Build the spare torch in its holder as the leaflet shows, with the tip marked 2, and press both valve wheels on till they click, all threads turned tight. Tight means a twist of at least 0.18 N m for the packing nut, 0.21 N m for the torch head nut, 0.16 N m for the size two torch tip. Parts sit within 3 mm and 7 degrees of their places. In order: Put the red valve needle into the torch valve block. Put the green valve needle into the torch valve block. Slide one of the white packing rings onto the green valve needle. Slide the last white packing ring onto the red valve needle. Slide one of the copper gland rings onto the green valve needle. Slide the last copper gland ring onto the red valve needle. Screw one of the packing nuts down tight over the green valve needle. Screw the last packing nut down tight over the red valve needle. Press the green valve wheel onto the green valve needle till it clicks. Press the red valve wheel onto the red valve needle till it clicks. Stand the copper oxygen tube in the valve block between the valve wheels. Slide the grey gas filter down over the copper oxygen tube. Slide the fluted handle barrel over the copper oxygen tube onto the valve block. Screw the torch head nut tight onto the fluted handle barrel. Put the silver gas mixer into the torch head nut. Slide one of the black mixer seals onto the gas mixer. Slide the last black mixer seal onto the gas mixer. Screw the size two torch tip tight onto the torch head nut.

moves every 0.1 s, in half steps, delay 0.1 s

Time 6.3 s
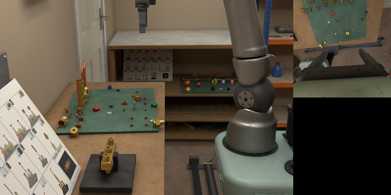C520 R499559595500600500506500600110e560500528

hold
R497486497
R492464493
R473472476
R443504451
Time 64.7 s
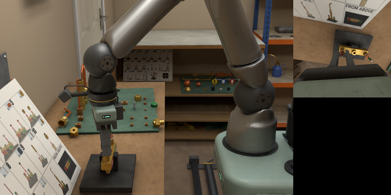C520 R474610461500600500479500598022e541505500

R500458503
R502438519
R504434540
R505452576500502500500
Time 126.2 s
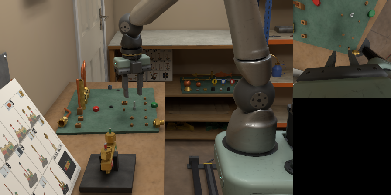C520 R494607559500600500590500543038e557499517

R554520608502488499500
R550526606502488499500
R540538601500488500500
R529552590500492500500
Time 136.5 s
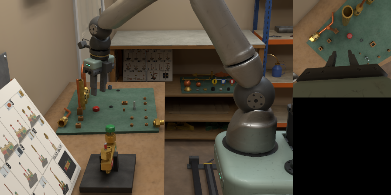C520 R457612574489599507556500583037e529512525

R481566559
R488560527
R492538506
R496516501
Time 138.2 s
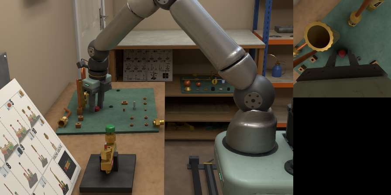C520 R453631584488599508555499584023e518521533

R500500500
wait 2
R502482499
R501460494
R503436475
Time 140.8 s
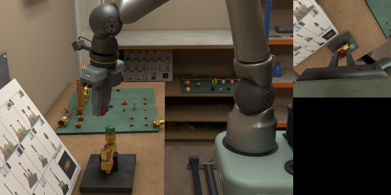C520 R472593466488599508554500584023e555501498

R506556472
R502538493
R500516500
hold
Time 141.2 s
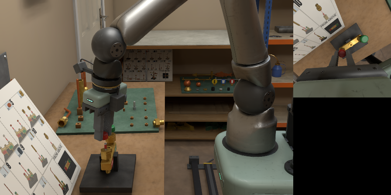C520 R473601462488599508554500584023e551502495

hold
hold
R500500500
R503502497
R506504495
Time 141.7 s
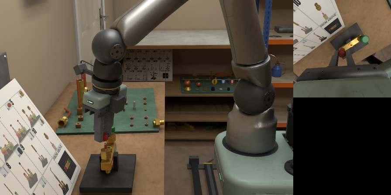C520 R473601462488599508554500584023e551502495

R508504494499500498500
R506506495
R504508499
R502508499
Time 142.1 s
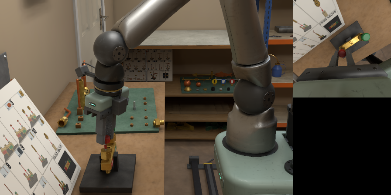C520 R474603461488599507554500584023e551502495

R500508500
R500510500
R500510500
R500508500
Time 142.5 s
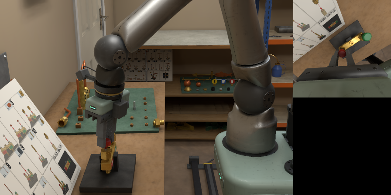C520 R474605461488599507554500584023e551502494

R500504500
R500502500
hold
hold
R500508500
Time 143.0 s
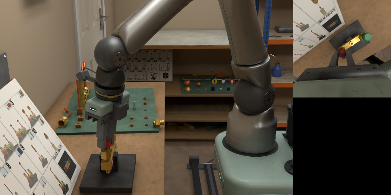C520 R474605461488599507554500584023e550502494

R500514500
R500520500
R500524500
hold
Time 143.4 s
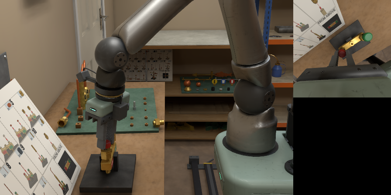C520 R474605461487599507554501584023e550502494

hold
R500514500
R500506500500500500500
R500504500
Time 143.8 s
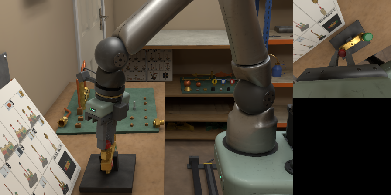C520 R474605461488599508554500584023e550503494

R500502500500500500510
R500502500500500500509
hold
R500500500
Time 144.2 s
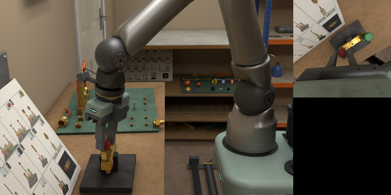C520 R474606461487599508554501584032e550503494

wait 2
R500480500
R500460503
R496442511
R491436528
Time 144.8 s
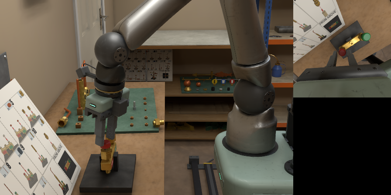C520 R474600462487599507554501584032e553501496

R480452562499500498500
R470478593497500497488
R464494608499500496500
R465496610499500496500
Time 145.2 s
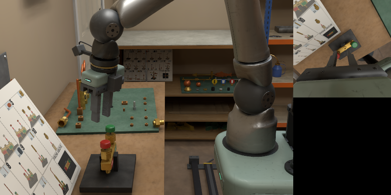C520 R469591477489599506554501584020e555500502

R465496610497500497500
R464498608497500497500
R465498610499500496500
R465496610499500496500
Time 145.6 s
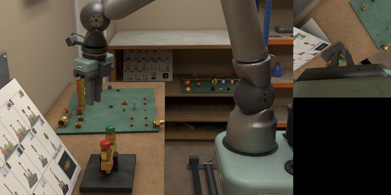C520 R462590502492600504554501584020e550501506

R465496610499500496500
R465498610497500497500
R462498610497500497500
R465496610499500496500e447522520
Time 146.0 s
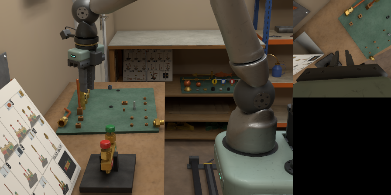C520 R454590526495600502554501584020e541504511

R465498610499500496500
R464498608497500497500
R464496611499502498500
R465496610500502497500
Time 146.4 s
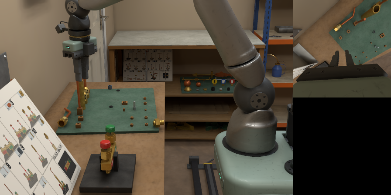C520 R447589551498600501554501584020e528511518

R466498604499500498500
R468506595499500498500
R480524565
R490538529
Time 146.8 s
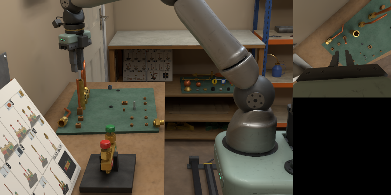C520 R440589573500600500555500584020e518520529

R498528507
R500514503
hold
hold
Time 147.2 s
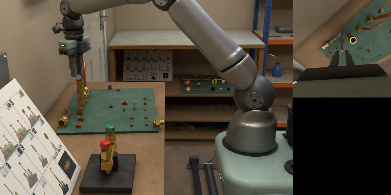C520 R440595575500600500555500584020e517521529

hold
R499518498
R499538498
R500548500
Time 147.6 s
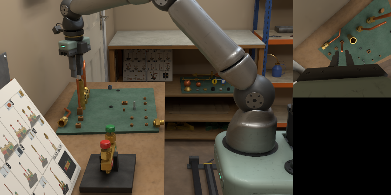C520 R440599575500600500555500584020e516522529

R500544500
R500530500
R500512500
hold
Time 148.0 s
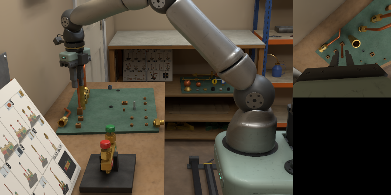C520 R439605575500600500555500584020e515523530

hold
R500500500500500500480
hold
hold
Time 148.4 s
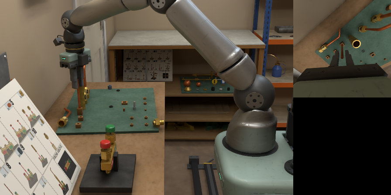C520 R440605575500600500555500584007e515523530

hold
hold
hold
R500484500
R500466500
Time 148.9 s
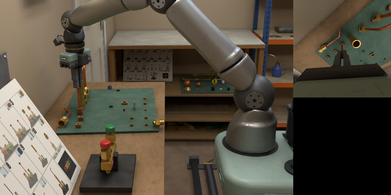C520 R440604575500600500555500584007e515523530

R502448499
R504438492
R512426470
R519420444
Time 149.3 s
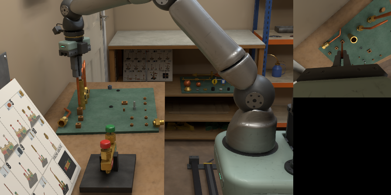C520 R441591572500600500555500584007e519519528

R529432418
R535450403
R539464395
R540472393
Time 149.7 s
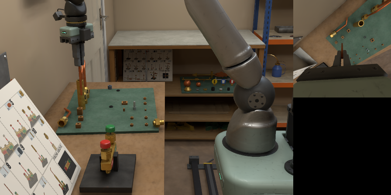C520 R449578549499600501555500584007e531509518

R539478392
R539480392
R538482390
R539484392
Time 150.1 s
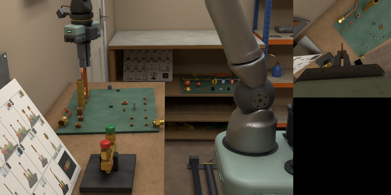C520 R456574527499600500555500584007e544503511

R540484391
R540484391
R540486391
R539490389
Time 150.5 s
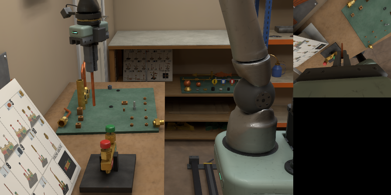C520 R464571503500600501555500584007e554500507

R539496389499498498500
R539504392
R535528403
R527550419
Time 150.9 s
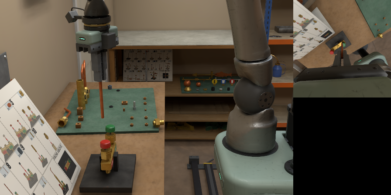C520 R473575477500600500554500584007e558499504

R517560451
R508556478
R503536495
R500516500
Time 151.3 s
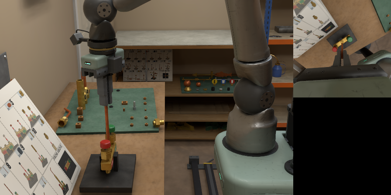C520 R475584472500600500554500584007e556500502

hold
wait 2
R500500500
R500504500
R500508500
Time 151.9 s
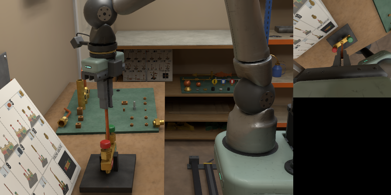C520 R475585472500600500554500584007e556500502

R500510500
R500512500
R500512500
R500510500
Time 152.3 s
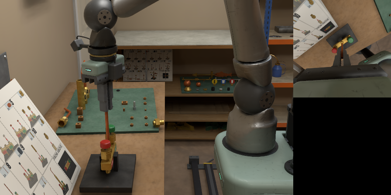C520 R475588472500600500554500584007e555500502

R500510500
R500510500
hold
R500502500
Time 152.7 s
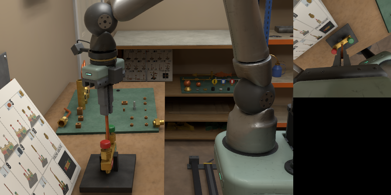C520 R475589472500600500554500584007e555500501

hold
hold
R500500500500500500510
R500500500500500500508
hold
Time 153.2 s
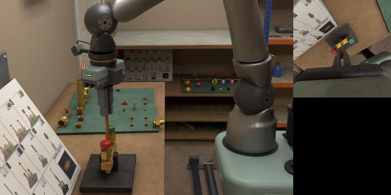C520 R475589472500600500554500584017e555500501

hold
hold
hold
hold
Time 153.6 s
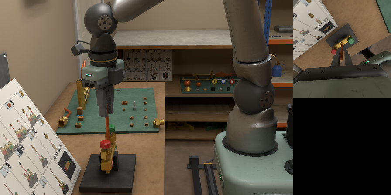C520 R475589472500600500554500584015e555500501

hold
hold
hold
R500478500
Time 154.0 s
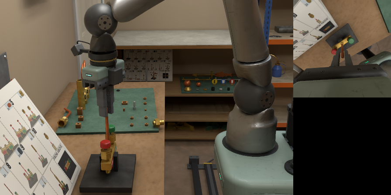C520 R475589472500600500554500584015e555500501

R500456500
R499440506
R499436518
R497450557501498502500
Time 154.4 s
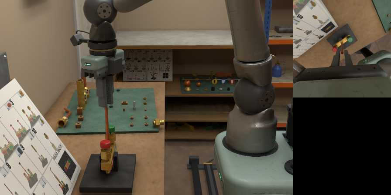C520 R474579473500600500554500584015e558499503

R495472596502498506500
R496498616502498509500
R496514619503496510514
R496524619503494510500
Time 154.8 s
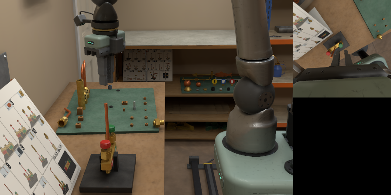C520 R474575494495600501552502585015e565498509

R497528621504494512500
R497530621506496513500
R497532618506496513500
R497532618506494513500
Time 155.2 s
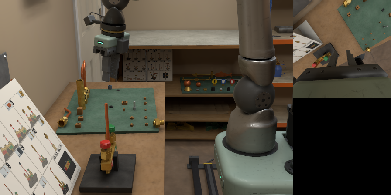C520 R474581521486599504549503587029e568497512

R498530619507494515500
R497532618508494517500
R497532618508494517500
R496532619507494515500
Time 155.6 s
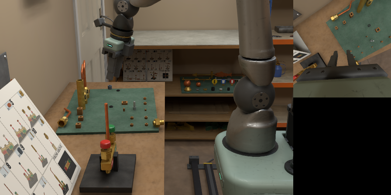C520 R474589547474596508544504590029e567497515

R497532621507494515500
R497530621508494517500
R498530619508494517500
R497532618508494514500
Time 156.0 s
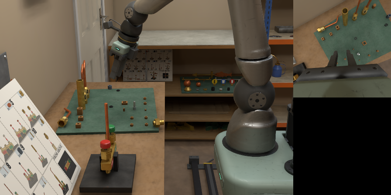C520 R473595574463592511539505592029e557499520

R497532618508494514500e444520542
R496530619508494514500
R496530619508494514500
R494534617508496514500
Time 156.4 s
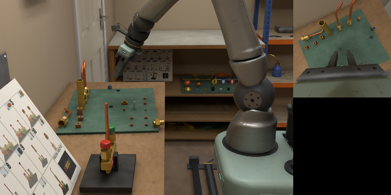C520 R473603600453587515535503594029e546505532

R493534616507496512500
R492536614507494512500
R488540612506496511500
R479546604505498509500
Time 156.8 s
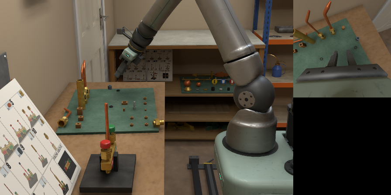C520 R473611627445582518532501595029e539515551

R467552590503496507500e465566574
R465552562
R465546533
R475526510501500502500
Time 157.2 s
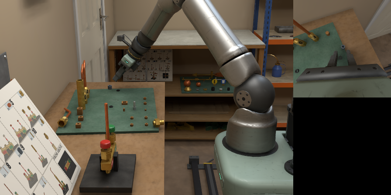C520 R466623645442579518530500595029e532528565

R488512502
R496502498
hold
hold
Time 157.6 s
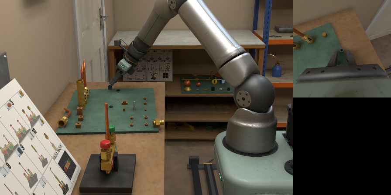C520 R464625645441579518530500595029e531529565

hold
R493508501
R487518500
R484524503
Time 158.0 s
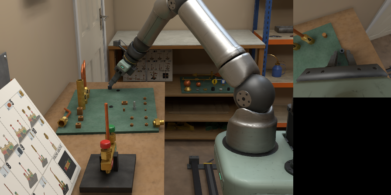C520 R463626645441579518530500595029e530530566

R483522504
R487514503
R496506501
hold
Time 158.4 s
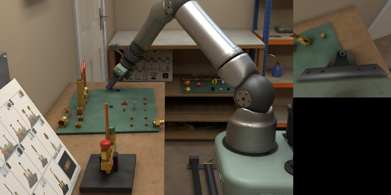C520 R460629646441579518530500595029e529533568

hold
R500500500500500500471
hold
hold
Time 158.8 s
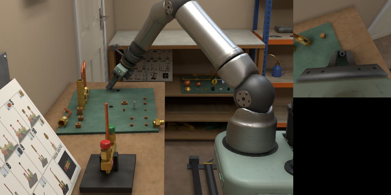C520 R460630646441579518530500595016e529533568

hold
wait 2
R500482497
R499464493
R503446472
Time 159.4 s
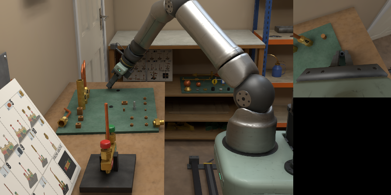C520 R460624644441579519530500595016e529531566

R504436448
R509434421
R511444402
R510452392
